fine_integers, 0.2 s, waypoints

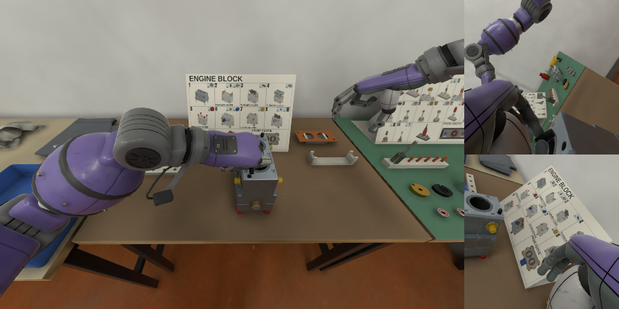R 529 -317 1043, 0 0 -100, 71 71 0, 71, tips 15 4 124, 24 89 125, 6 89 125, -10 40 66. L 415 -47 996, 44 -38 -82, 11 92 -37, 0, tips 18 -36 106, 19 -56 107, 7 -44 65, -10 -42 57. Base. Head 0 45. Camera 182 0 1265, 71 0 -71, 0 -100 0
52882,-31668,104320,-12004,-29029,-61,7056,1526,389,12421,2357,8949,12519,616,8942,12526,-972,4031,6619,41528,-4668,99569,251,26172,-5349,0,1786,-3556,10550,1873,-5596,10713,667,-4420,6466,-988,-4225,5724,0,0,0,0,7847

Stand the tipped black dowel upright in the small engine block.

52886,-31674,104318,-12006,-29031,-49,7076,1531,349,12443,2364,8986,12542,618,8936,12530,-975,4030,6630,41514,-4819,99624,1473,24930,-6250,40,1766,-3825,10422,1954,-5393,10630,666,-4430,6470,-982,-4147,5772,1,-4,0,0,7830
